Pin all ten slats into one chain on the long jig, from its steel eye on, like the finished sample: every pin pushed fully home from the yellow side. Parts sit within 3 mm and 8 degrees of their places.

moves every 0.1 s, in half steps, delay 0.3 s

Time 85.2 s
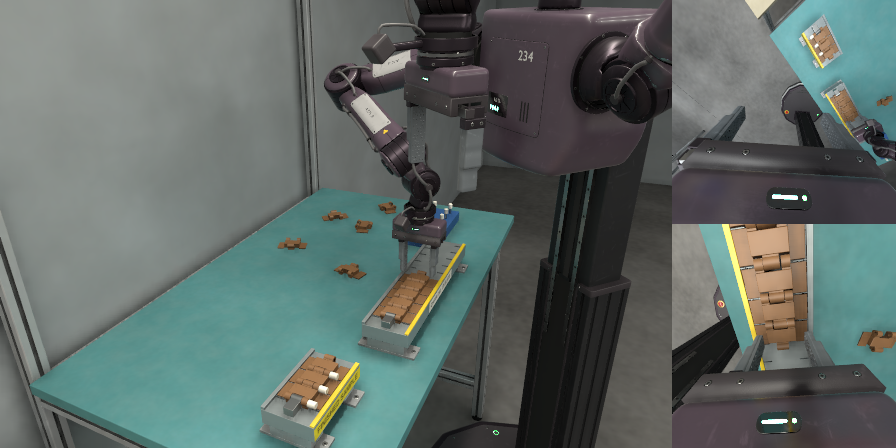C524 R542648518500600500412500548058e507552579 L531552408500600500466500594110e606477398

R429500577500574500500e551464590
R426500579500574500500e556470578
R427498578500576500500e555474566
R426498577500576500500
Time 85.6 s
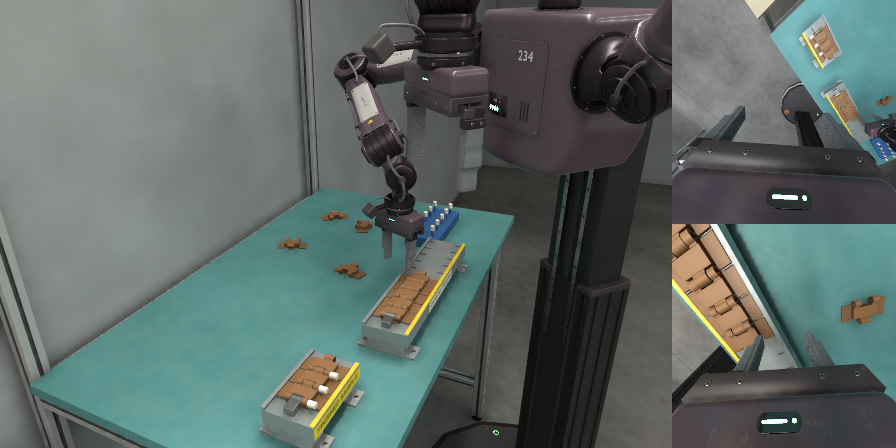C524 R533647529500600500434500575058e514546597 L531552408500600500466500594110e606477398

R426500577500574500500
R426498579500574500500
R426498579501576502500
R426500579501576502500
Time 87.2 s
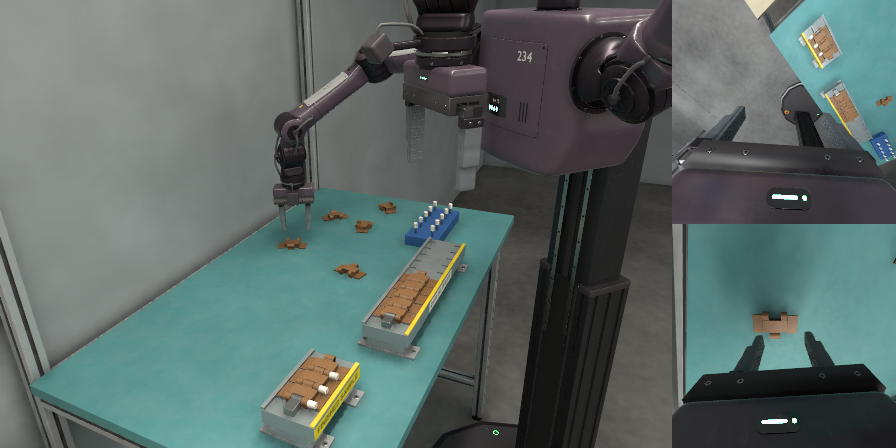C524 R466656600501600499600499496058e526543611 L530552409500600500466500594110e606477398

R504498499
hold
hold
hold
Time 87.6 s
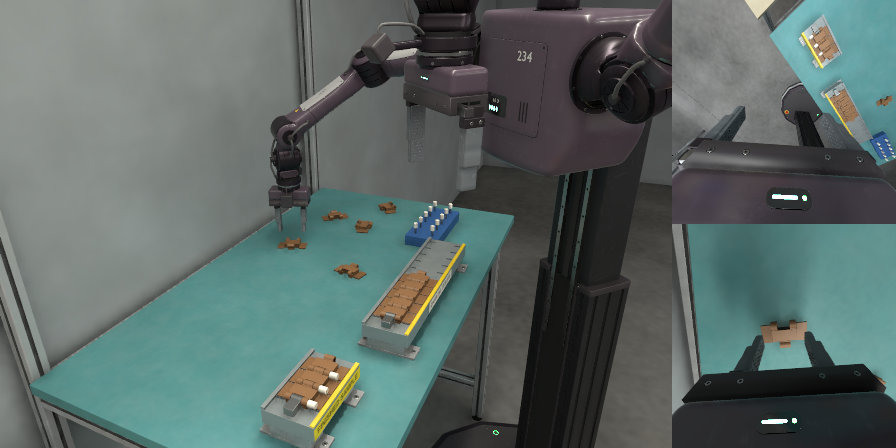C524 R464658602500600499599500487058e524544609 L531551409500600500466500594110e606477398

hold
hold
R504496499
R505496496
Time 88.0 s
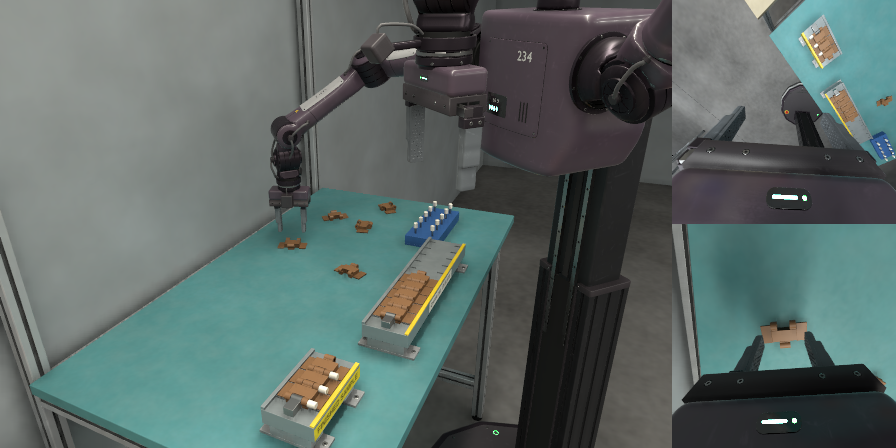C524 R464658602500600500599500487058e524544609 L530552409500600500466500594110e606477398

hold
hold
hold
R501516489501498502500
R500532482
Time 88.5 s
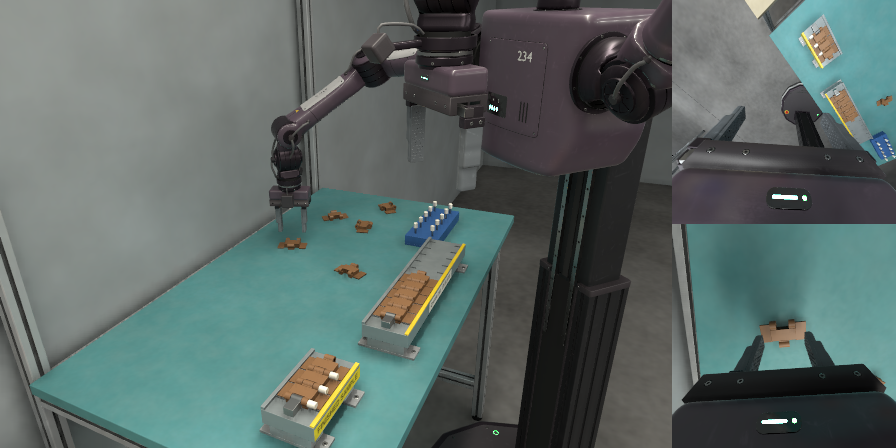C524 R464658601500600500599500487058e524544609 L531551409500600500466500594110e606477398

R499538486
R501534494
R502524499
R503514500500498500472
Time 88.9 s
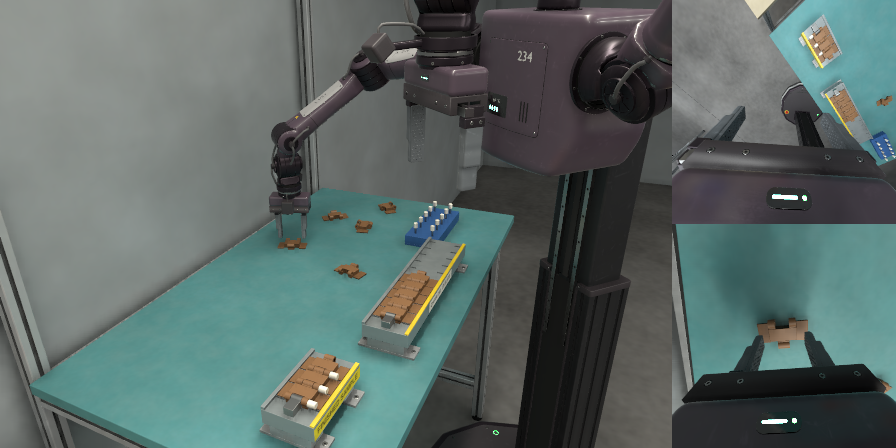C524 R464662599500600500599500488058e523546607 L531551409500600500466500594110e606477398

hold
hold
hold
hold
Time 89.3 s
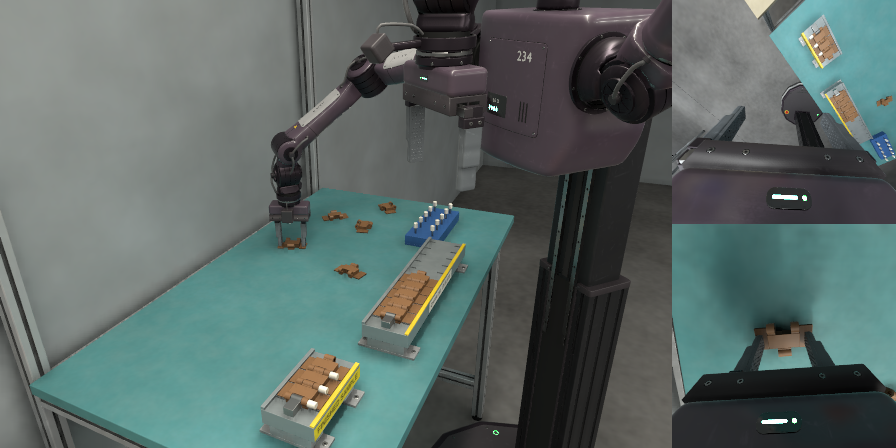C524 R463668599500600500599500489058e521550604 L530551409500600500466500594110e606477398

hold
hold
hold
R503490497
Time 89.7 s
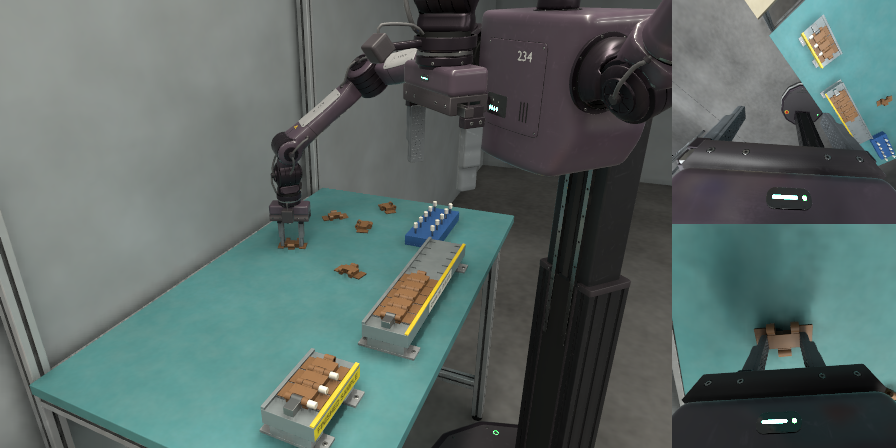C524 R463668599500600500599500489043e521550604 L530551409500600500466500594110e606477398

R504476499
R506450498500498500500
R511426491500492500500
R526416478500480500500
R543420467500464500500
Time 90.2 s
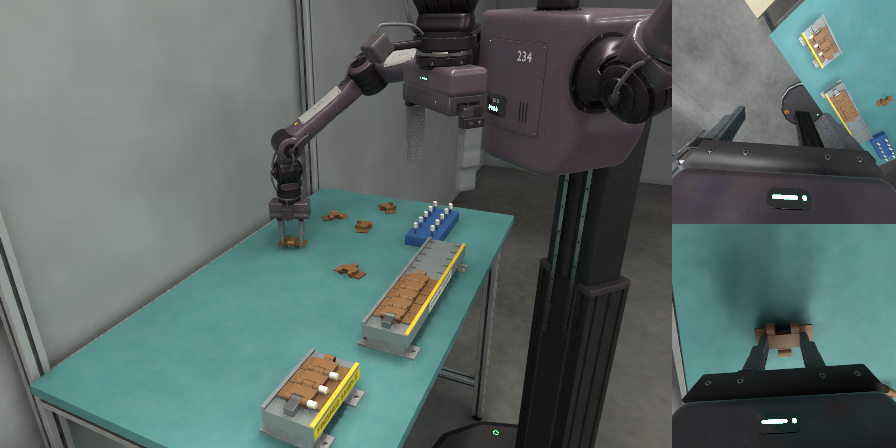C524 R464665599500600500599500489043e522548605 L530552409500600500466500594110e606477398

R560440450500446500500
R573462437500432500500
R579482432500426500500
R583496431499426498500
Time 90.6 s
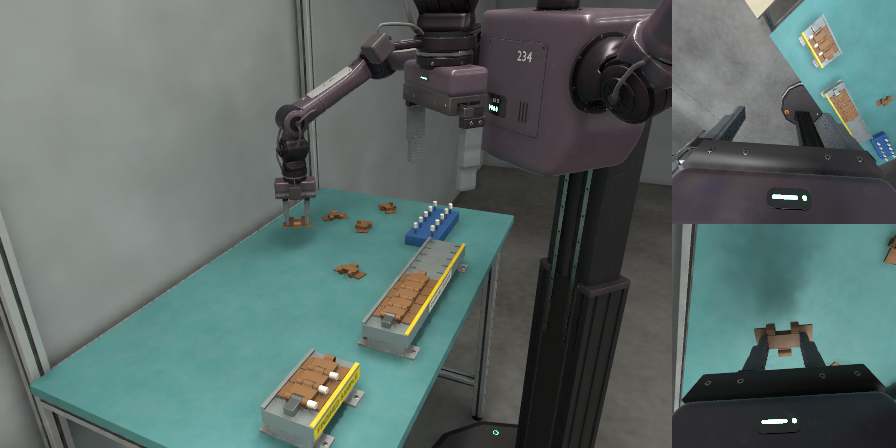C524 R468649595499600500600501505043e529540614 L531551409500600500466500594110e606477398

R585500430499424498500
R583498431500424500500
R583498431500424500500
R583500431500426500500e485500491
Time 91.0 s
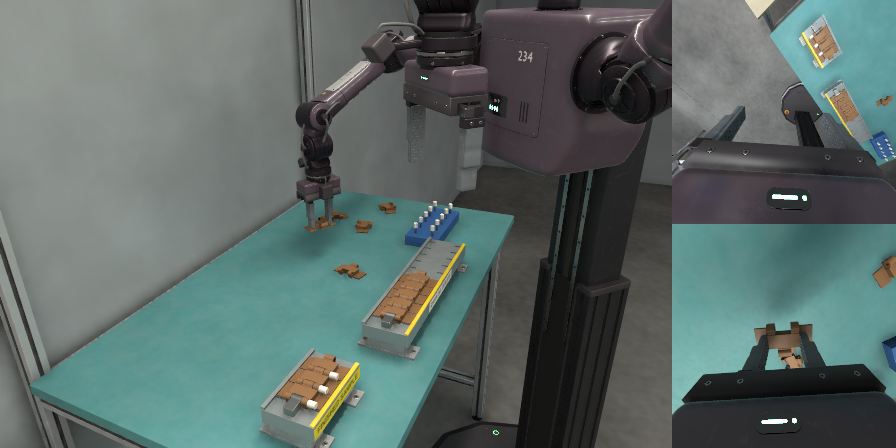C524 R487644578500600500578500563043e536537619 L531552409500600500466500594110e606477398

R583500431500426500500
R581498431500424500500
R583500431500424500500
R583498431500426500500
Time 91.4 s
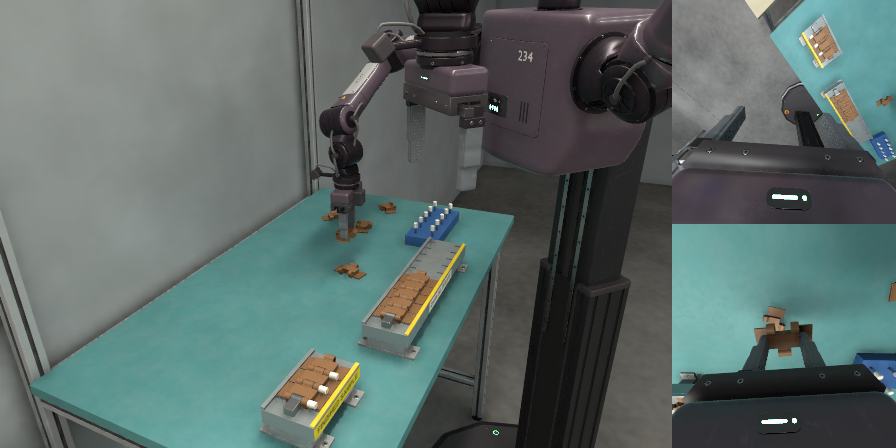C524 R505644563500600500529500596043e537537620 L531551409500600500466500594110e606477398

R583498431499424498500
R582500433499424498500
R582500433500426500500e433528425
R580498434500428500500e429528408
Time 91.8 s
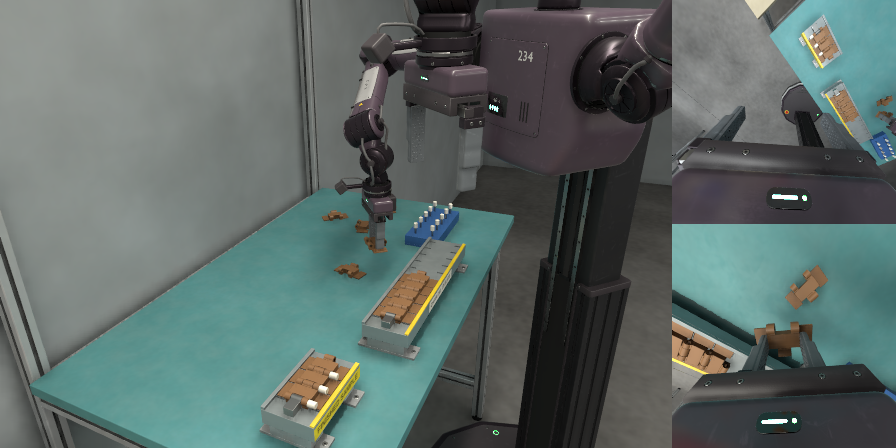C524 R523644547500600500471500596043e530540614 L531552409500600500466500594110e606477398

R568498444500438500500
R557498456500448500500
R540500470500466500500
R521502485500482500500
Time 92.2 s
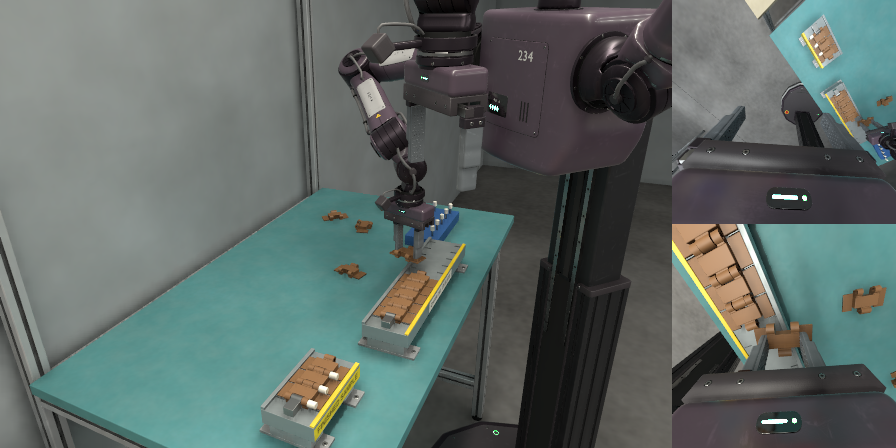C524 R539644534500600500428500569043e515546599 L531552409500600500466500594110e606477398

R510506497
R504510502
R501510502
R500510500
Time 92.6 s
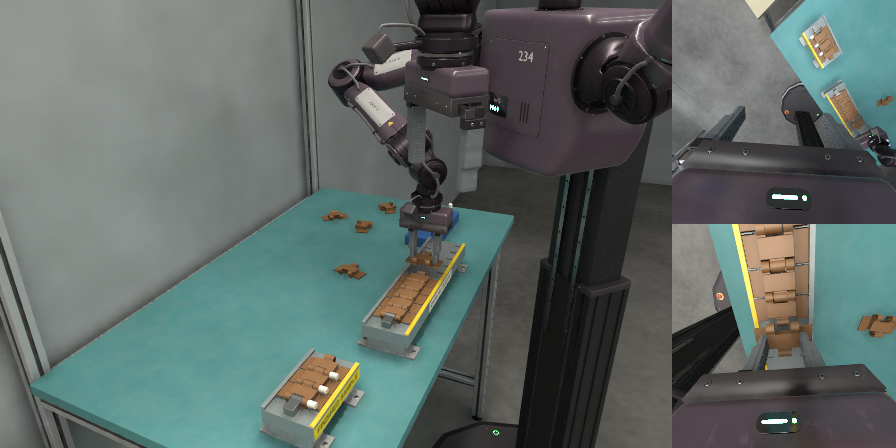C524 R548645526500600500411500545043e509551585 L531552408500600500466500594110e606477398

hold
hold
hold
hold
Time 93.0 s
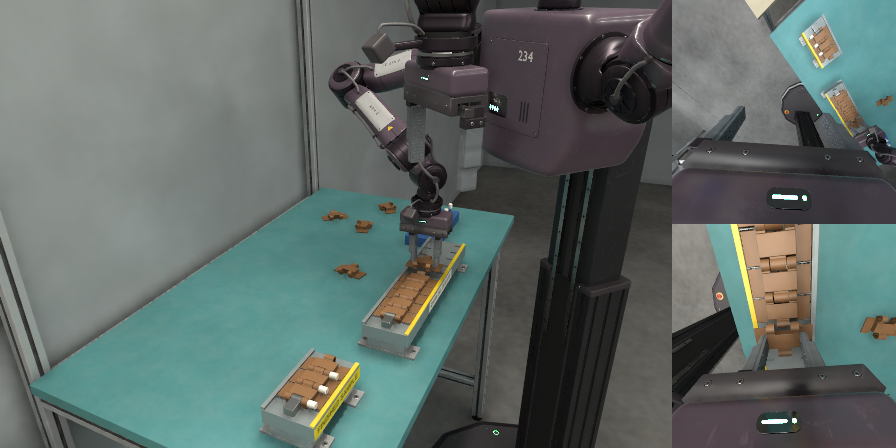C524 R548647526500600500411500545043e509553585 L531552408500600500466500594110e606477398

R501500502
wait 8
R500500503
hold
R503500503
hold
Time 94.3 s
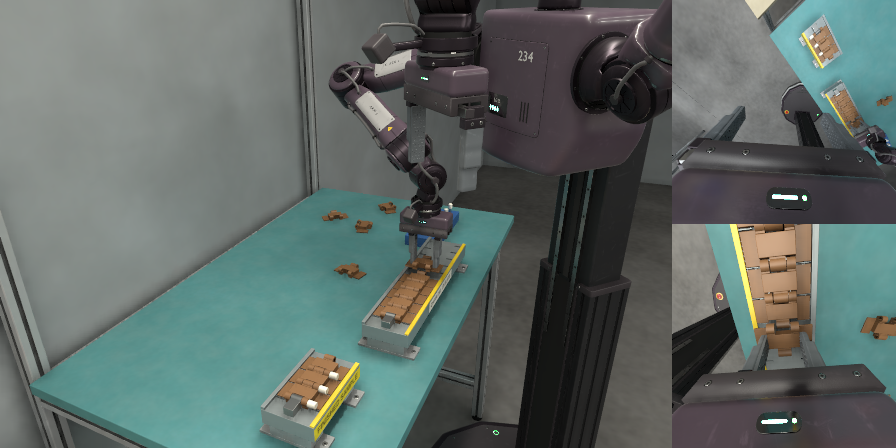C524 R547647526500600500411500546043e509553585 L531552408500600500466500594110e606477398

R503500500
hold
R504500502500498500500
hold
R503504503
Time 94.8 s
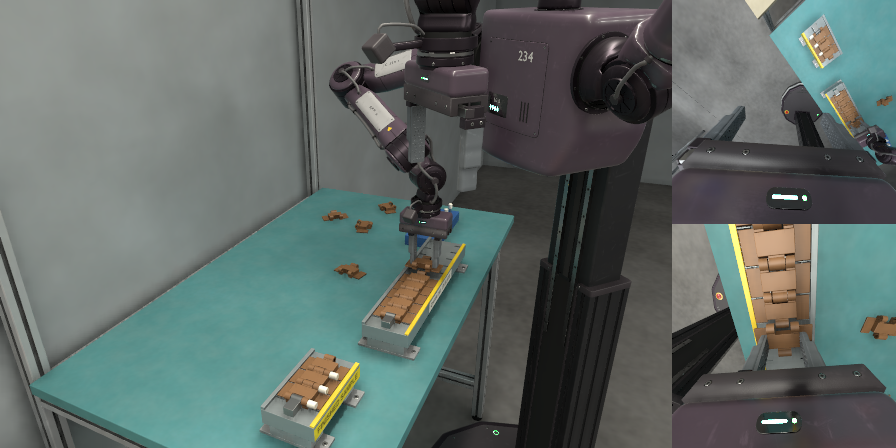C524 R547648527500600500411500546043e509553586 L531552408500600500466500594110e606477398

R503508503
R503510503
R501510502
R501510502
